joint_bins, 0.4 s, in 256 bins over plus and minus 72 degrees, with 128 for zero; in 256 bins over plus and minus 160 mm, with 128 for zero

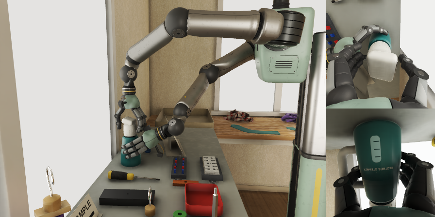R joints 63 -19 -125 46 -12 -55 40, 665 200 71, 88 14 -45, -15 99 0, 72, tips 0 -47 145, 23 47 146, 0 43 147, -23 36 146. L joints 98 16 -126 61 -63 22 -46, 661 197 169, 0 0 -100, 100 -6 0, 88, tips 0 53 145, 23 -51 147, 0 -53 147, -23 -52 147. Torso joints 891. Base. Camera 224 1163 436, 28 -95 -17, -96 -28 0

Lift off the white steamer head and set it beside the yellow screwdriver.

129 128 129 129 127 127 128 116 128 128 128 128 128 128 128 128 128 128 128 128 129 128 127 130 128 129 44 179 128 128 128 128 128 128 128 128 128 128 128 128 126 128 128 128
